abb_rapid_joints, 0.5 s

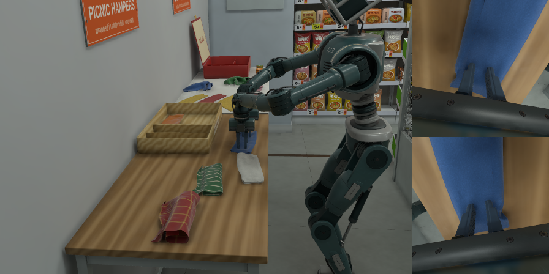R joints 71 20 -91 84 74 -81 -24, 472 -53 17, 0 1 -100, 100 0 0, 20. L joints 71 25 -90 85 74 -80 -29, 484 94 16, 0 0 -100, -100 0 0, 20. Torso joints 418. Base. Camera 362 1897 706, 15 -93 -34, -99 -14 -4
T_ROB_R: MoveAbsJ [71.5,19.9,-91.1,84.0,73.6,-80.6,-24.4], vmax, fine, tool0;
T_ROB_R: g_MoveTo 19.5;
T_ROB_L: MoveAbsJ [71.3,25.1,-90.3,84.5,73.8,-80.3,-29.1], vmax, fine, tool0;
T_ROB_L: g_MoveTo 20.3;
Set_torso [417.7];
Set_base [0.0,0.0,0.0];

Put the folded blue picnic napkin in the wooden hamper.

T_ROB_R: MoveAbsJ [71.1,19.7,-91.3,83.5,73.4,-80.2,-24.7], vmax, fine, tool0;
T_ROB_L: MoveAbsJ [71.0,24.9,-90.4,84.0,73.6,-80.0,-29.3], vmax, fine, tool0;
Set_base [0.3,-0.2,0.0];
